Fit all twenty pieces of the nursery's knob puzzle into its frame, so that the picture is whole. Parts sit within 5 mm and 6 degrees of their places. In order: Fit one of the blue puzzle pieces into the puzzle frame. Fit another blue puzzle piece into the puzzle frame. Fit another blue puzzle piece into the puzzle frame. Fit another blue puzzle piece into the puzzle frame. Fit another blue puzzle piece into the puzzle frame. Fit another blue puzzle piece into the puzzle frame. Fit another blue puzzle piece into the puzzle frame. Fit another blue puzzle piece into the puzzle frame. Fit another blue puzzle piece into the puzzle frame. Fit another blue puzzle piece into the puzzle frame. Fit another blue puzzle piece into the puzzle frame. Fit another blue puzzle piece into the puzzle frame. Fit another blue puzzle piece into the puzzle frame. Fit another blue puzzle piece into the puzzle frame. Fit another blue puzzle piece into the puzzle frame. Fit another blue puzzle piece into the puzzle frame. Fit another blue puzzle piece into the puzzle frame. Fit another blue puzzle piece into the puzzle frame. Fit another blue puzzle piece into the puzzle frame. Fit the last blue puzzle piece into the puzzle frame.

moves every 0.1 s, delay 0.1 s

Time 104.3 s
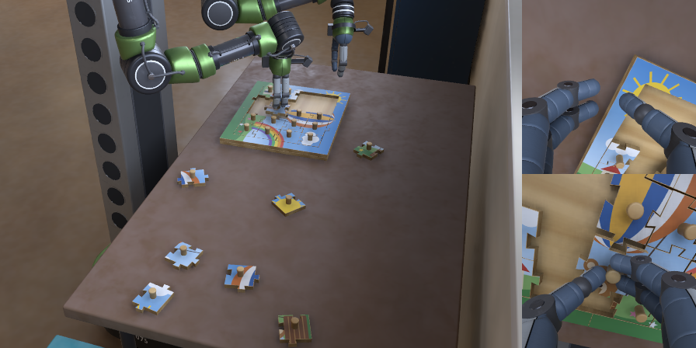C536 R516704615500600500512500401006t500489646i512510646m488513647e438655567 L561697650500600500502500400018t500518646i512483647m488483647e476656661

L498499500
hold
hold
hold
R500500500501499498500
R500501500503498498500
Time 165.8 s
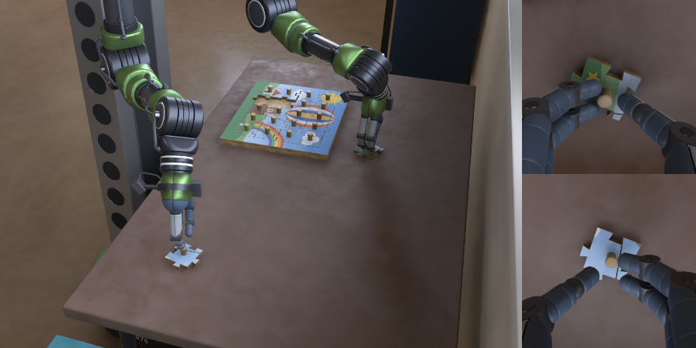C536 R465702476500600500506500600018t500482645i512517647m488517647e427656570 L572710573500600500548500588011t500514646i512486647m488486647e511644625

Lt500494500i500505500m500505500
Lt500499500i500505500m500505500
Lt500498499i500501499m500501499
hold
hold
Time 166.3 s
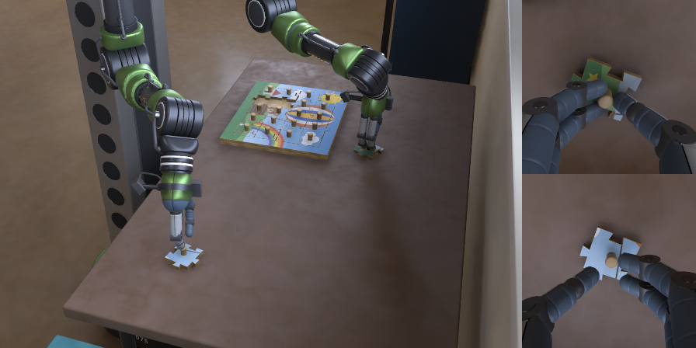C536 R465702476500600500506500600018t500482645i512517647m488517647e427656570 L572710573500600500548500588005t500512646i512489647m488489647e511644625

hold
hold
L500488501
L499477502
L495468505500502500500
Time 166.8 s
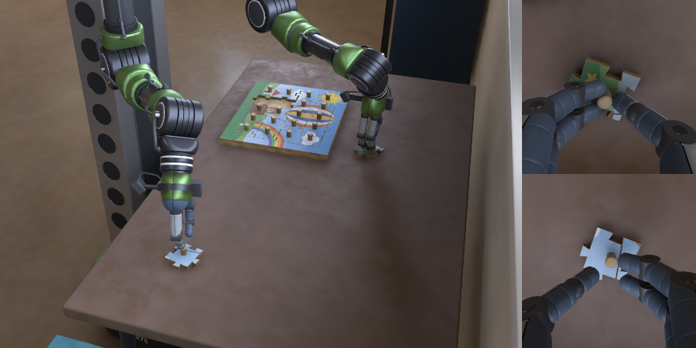C536 R465702476500600500506500600018t500482645i512517647m488517647e427656570 L572708573500600500548500588005t500511646i512489646m488488646e510644625

L489468511500505500500
L476476523500512500500
L462487535500518500500
L450496546500524500500
L443499552501528500500
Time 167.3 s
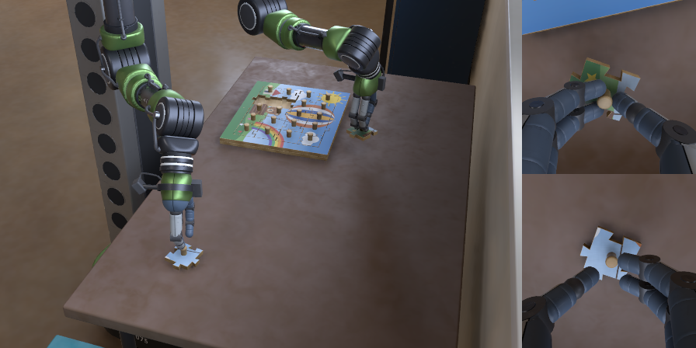C536 R465703476500600500506500600018t500482645i512517647m488517647e427656570 L564698581500600499560500580005t500511646i512489646m488488646e499651639

L440500556501529500500
L439500556501530500500
L440499556500529500500
L440499556500530501500
L440499556500529501500
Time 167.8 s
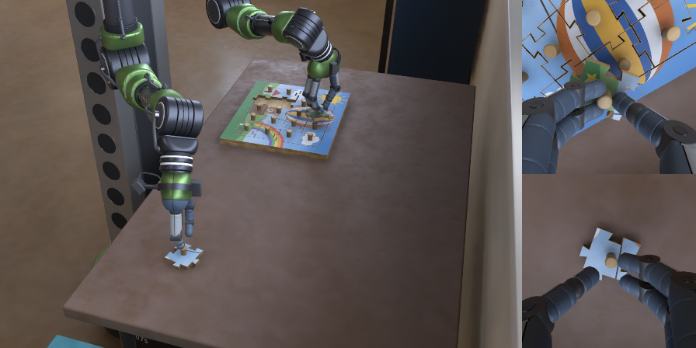C536 R465702476500600500506500600018t500482645i512517647m488517647e427656570 L539698604501600500588499548005t500511646i512489646m488488646e476655672

L440500556500529500500
L441500554500529500500
L445500551500527500500
L456505541500522501500
L469510529500515501500
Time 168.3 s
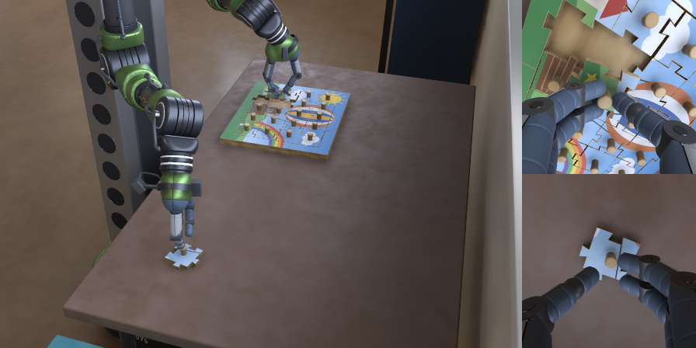C536 R465702476500600500506500600018t500482645i512517647m488517647e427656570 L514698627501600500600499508005t500511646i512489646m488488646e465642708

L483515516500509501500
L492515507
L497512502
hold
hold
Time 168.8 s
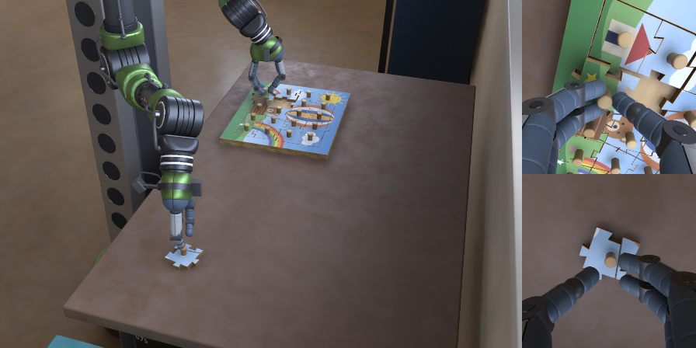C536 R465702476500600500506500600018t500482645i512517647m488517647e427656570 L508704632500600500600500497005t500511646i512489646m488488646e466638715

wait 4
L500500499
hold
hold
hold
R499506500 L499501500500500497500
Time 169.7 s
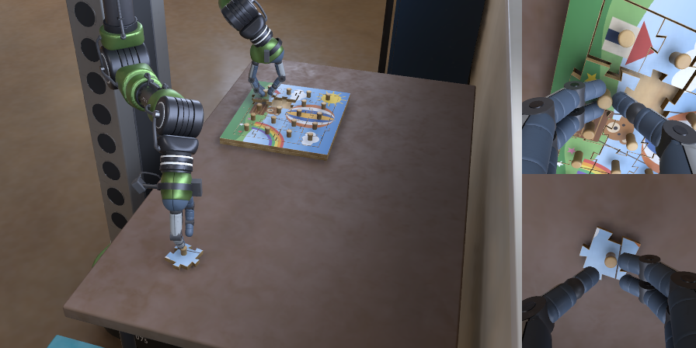C536 R465702476500600500506500600018t500482645i512517647m488517647e427656570 L508704632500600500600500497005t500511646i512489646m488488646e466638714

R499513500 L498502500499500494500
R499519501 L498504500499500494500
R499520501t500504500i500495500m500495500 L499505501
R499515501t500505500m500494500 L500505500
Rt500505500i500495500 L499505500
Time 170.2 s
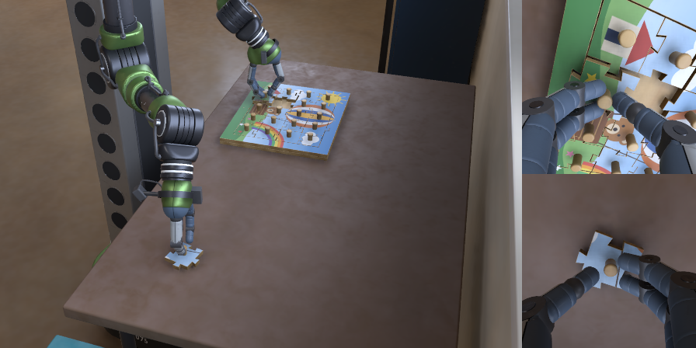C536 R465708476500600500506500600014t500484645i512515647m488515647e427655571 L508706632506600499600494497005t500511646i512489646m488488646e472637717

Rt500505500i500494500m500494500
R500500500t500503500i500495500m500497500
Rt500499500i500494500m500499499
Rt500501499i500499499m500497499
Rt500502499
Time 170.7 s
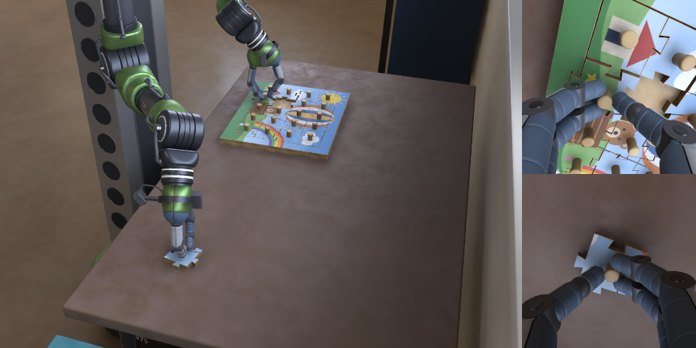C536 R464710476500600500506500600006t500487646i512509647m488511647e427655571 L508707632506600499600494497005t500511646i512489646m488488646e472637717

Ri500501499
Rm500498499
hold
hold
hold
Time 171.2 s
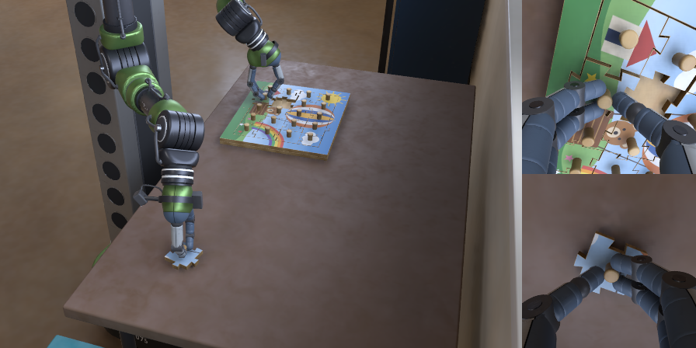C536 R465710476500600500506500600006t500487645i512510647m488510647e427655571 L508707632506600499600494497005t500511646i512489646m488488646e472637717

R499500499
hold
hold
hold
R500488500 L500502500
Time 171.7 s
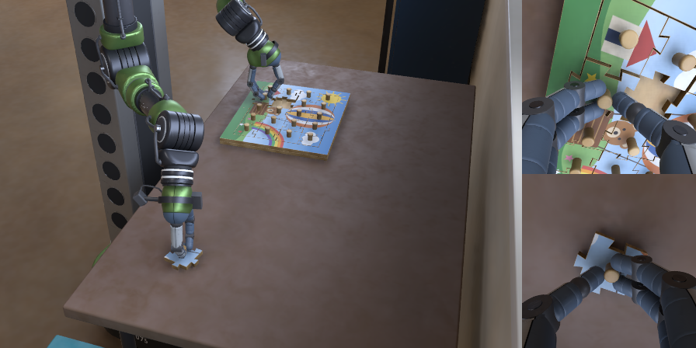C536 R464710476500600500506500600006t500488645i512510647m488510647e427655571 L508707632506600499600494497005t500511646i512489646m488488646e472637717

R500477501 L500504501499500500500
R505468504500503500500 Lt500499500i500501500m500501500
R512468509501507500500 L499502501t500501500i500499500m500499500
R529477520501515500500 Lt500502500i500497500m500497500
R546488531501522500500 L500497500t500504500i500496500m500496500
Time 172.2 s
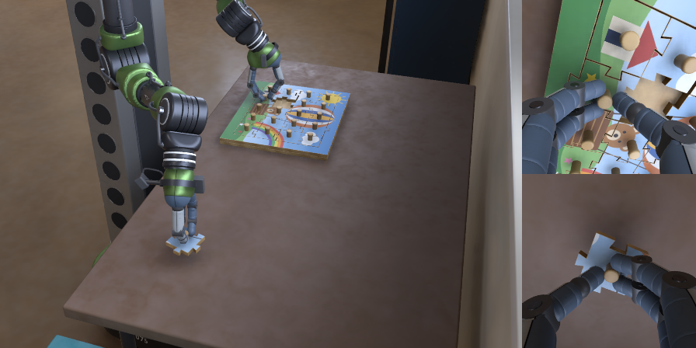C536 R468699478500600500513500599006t500487645i512510647m488510647e427656569 L508708632506600498600494497007t500512646i512488647m488488647e472637717

R558496542500529500500 L500486500t500505500i500495500m500495500
R562499548500534500500 L501474500t500506500
R562499552500537500500 L506465500500498500500i500498500m500498500
R560499553500536499500 L515464499500496500500
R560498547499531496500 L530474499500492500500t500500499
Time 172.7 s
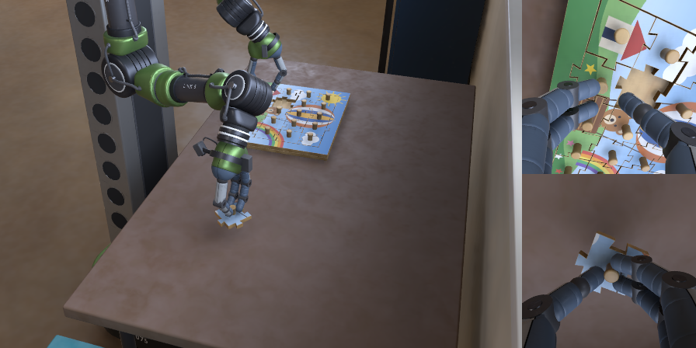C536 R494698498500600499557500582006t500487645i512510647m488510647e434656561 L510698632506600498600494499018t500518646i512483647m488483647e468637716

R562497538497525492500 L544486499500489501500
R569496533496521487500 L556495502500485501500t500508500i500492500m500492500
R580495533496520480500 L565498507500481501500t500516500i500484500m500484500
R587494539498522474500 L568499516499479501500
R589493548503525470500 L566500525499478501500
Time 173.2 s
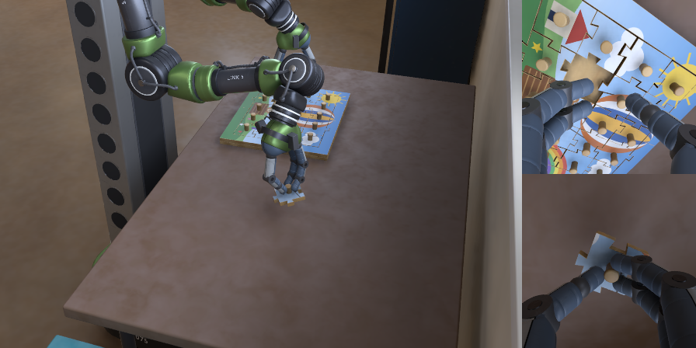C536 R525696513520598490581490558006t500487645i512510647m488510647e448654557 L533694633503600499598497521041t500530646i512472647m488472647e453646690

R584493560510532469500 L558500535500477501500
R574493572519538470500 L550499543500477501500
R559494584527546476500 L540499551501477501500
R541496593534551484500 L532499559501477501500
R519499598537553495500 L524499566501478501500
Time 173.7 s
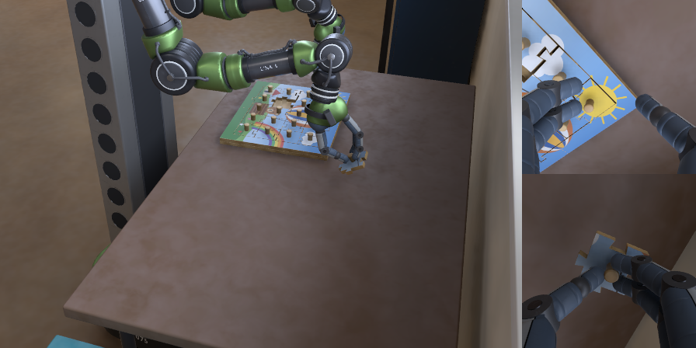C536 R556694543550586491586450499006t500487645i512510647m488510647e459651560 L554694651501600499586500551049t500534645i512467647m488467647e458652670

R497501600537551506500 L516500573501478501500
R476504597533546516500 L509500568501481501500
R459505592527540523500 L503500555501485500500
R446506584518533527500 L500499536501490500500
R437507576511526529500 L498499519
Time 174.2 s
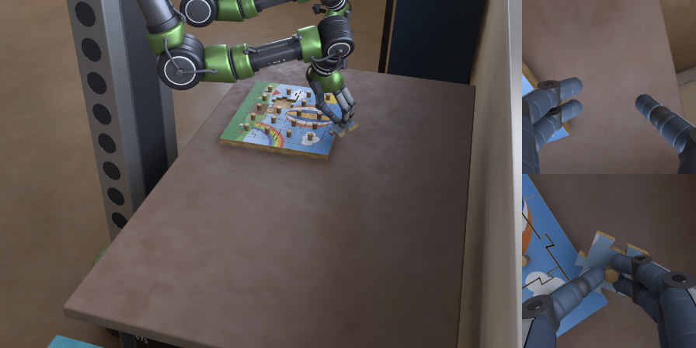C536 R548696583529596501568480430006t500487645i512510647m488510647e458651566 L560694676500600499570501571049t500534645i512467647m488467647e462654661

R437507571505523526500
R443506569502524521500
R453504571500527514500
R464502574501530508500
R473503568502529503500
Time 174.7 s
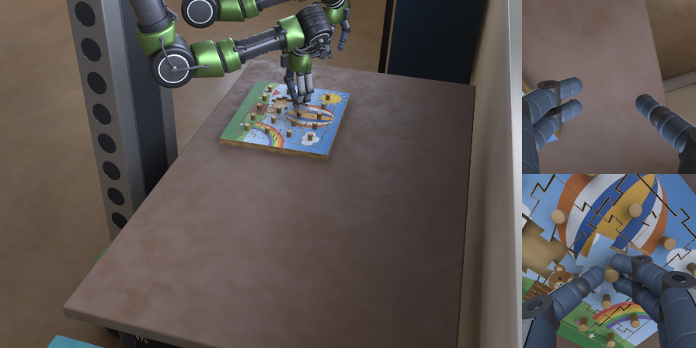C536 R525698614501600498540498408006t500487645i512510647m488510647e451653571 L559694678500600500569500573049t500534645i512467647m488467647e462654660

R481507553502523501500
R488512534502515500500
R494515517
R497513506501503499500
R499508501
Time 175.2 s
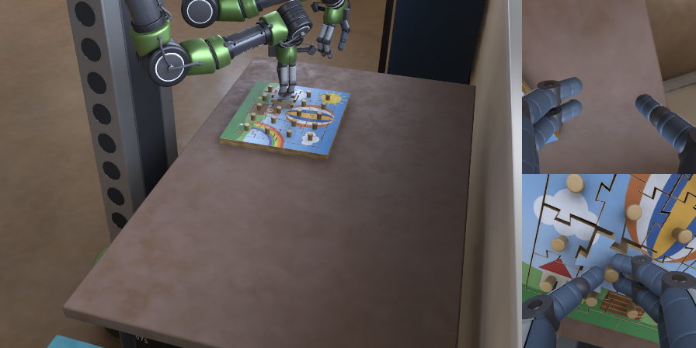C536 R521703628500600499519500402006t500487645i512510647m488510647e447654573 L559694678500600500569500573049t500534645i512467647m488467647e462654660

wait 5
L498499499
hold
hold
hold
R499500499504500502500
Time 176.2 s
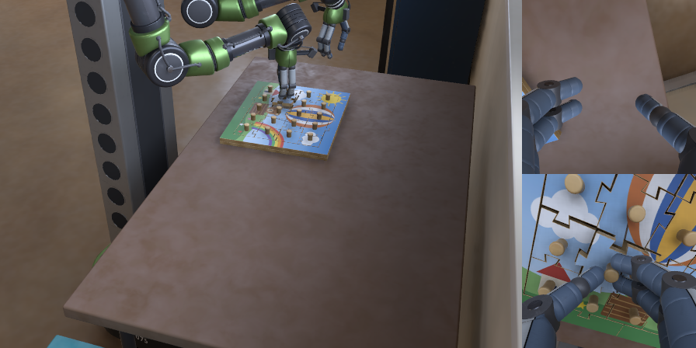C536 R521704628500600500519500402006t500487645i512510647m488510647e447654572 L559694678500600500569500573049t500534645i512467647m488467647e462654660

R500501499508500504500
R500502498508500504500
R500502499
R499503500
R499504500
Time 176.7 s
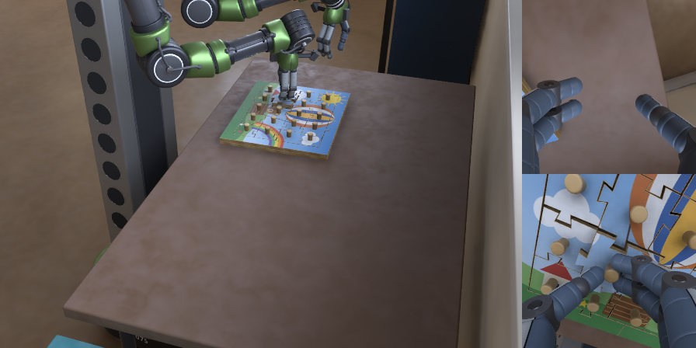C536 R521705628496600508519508402006t500487645i512510647m488510647e448654572 L559694678500600500569500573049t500534645i512467647m488467647e462654660

R498504500
R498504500
hold
R499501500
hold
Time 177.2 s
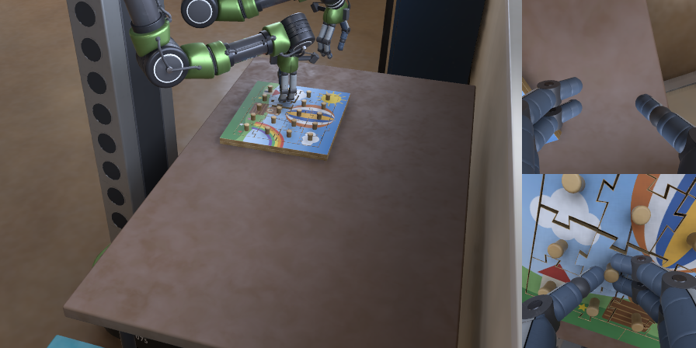C536 R521706628496600508519508402006t500487645i512510647m488510647e447654572 L559694678500600500569500573049t500534645i512467647m488467647e462654660

hold
R499502500
R499504499499501500500m500499500
Rt500501500
Rt500499500i500501500m500501500
R499500500t500498500i500503500m500502500
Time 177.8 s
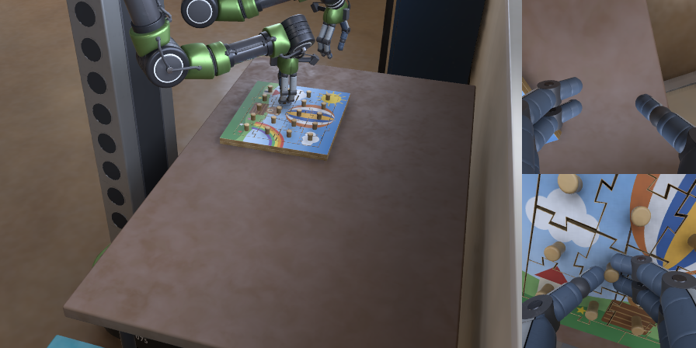C536 R521707628496600507518508402006t500487646i512510647m488511647e448654572 L559694678500600500569500573049t500534645i512467647m488467647e462654660

Rt500496500i500504500m500504500
Rt500495500i500505500m500505500
Ri500505500m500505500
Rt500498500
hold
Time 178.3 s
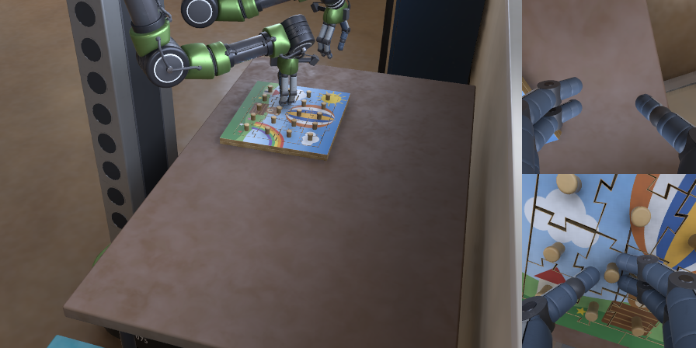C536 R521708628496600507518507402017t500482646i512517647m488516647e448654572 L559694678500600500569500573049t500534645i512467647m488467647e462654660

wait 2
R499499500
R499497500
R499486500
R500474499
R504465497
R512464492500499499500
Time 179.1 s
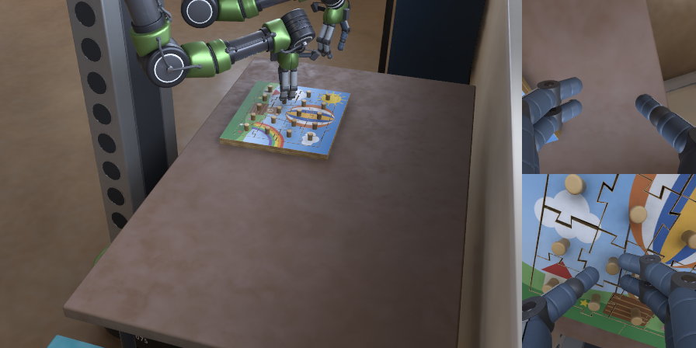C536 R521701628496600507518508402018t500482646i512517647m488517647e448654572 L559694678500600500569500573049t500534645i512467647m488467647e462654660

R529474483499498499500
R546486472498497499500t500496500i500504500m500504500
R561495463497497499500t500488500i500512500m500512500
R570499458497496499500t500484500i500515500m500516500
R574499456497496498500i500513500
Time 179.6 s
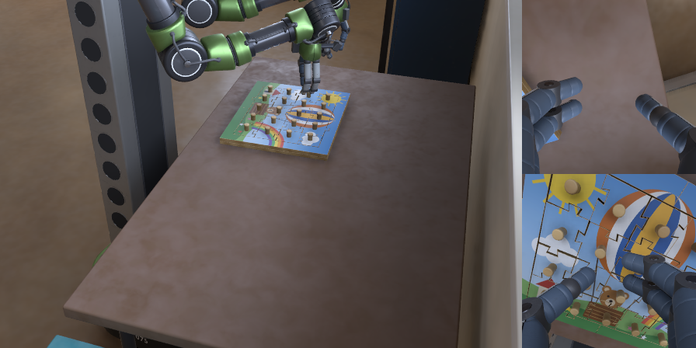C536 R541695617497600504522505403036t500473646i512526647m488526647e464649573 L559694678500600500569500573049t500534645i512467647m488467647e462654660

R574499456497496498500
R572498457497496497500m500503499
R567498459i500501500
R554498467498497498500
R538498476
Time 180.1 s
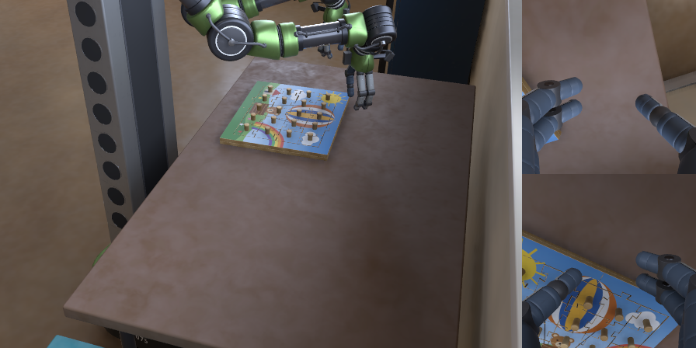C536 R571694599499600501527501404050t500466646i512533647m488533646e490634571 L559694678500600500569500573049t500534645i512467647m488467647e462654660

R520499487
hold
hold
hold
hold
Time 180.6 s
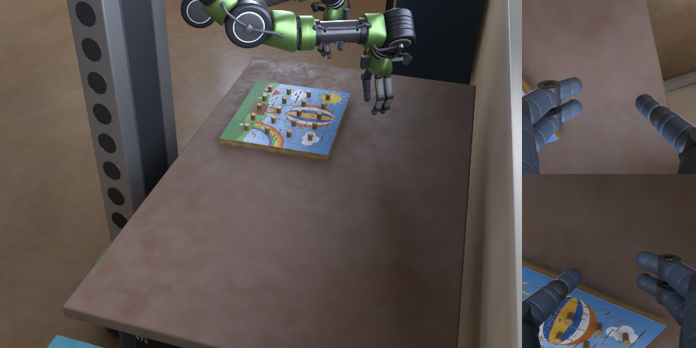C536 R576694596500600500528500404050t500466646i512533647m488533646e496629570 L559694678500600500569500573049t500534645i512467647m488467647e462654660

R499499499
hold
hold
hold
R498499499
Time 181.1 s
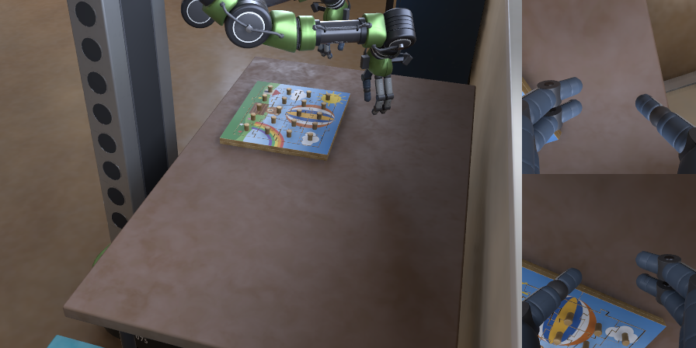C536 R576694595500600500528500404050t500466646i512533647m488533646e496629570 L559694678500600500569500573049t500534645i512467647m488467647e462654660

hold
hold
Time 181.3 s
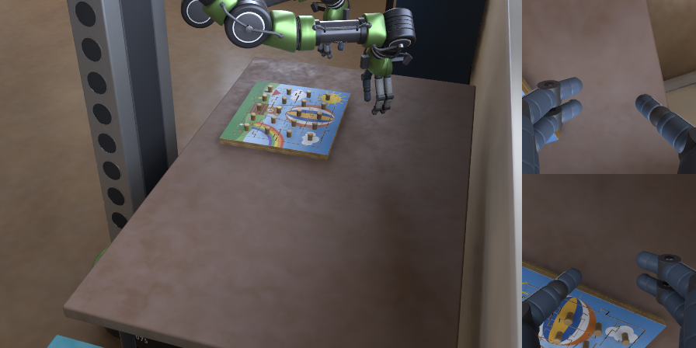C536 R576694595500600500528500404050t500466646i512533647m488533646e496629570 L559694678500600500569500573049t500534645i512467647m488467647e462654660

hold
hold
hold
hold
hold
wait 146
done
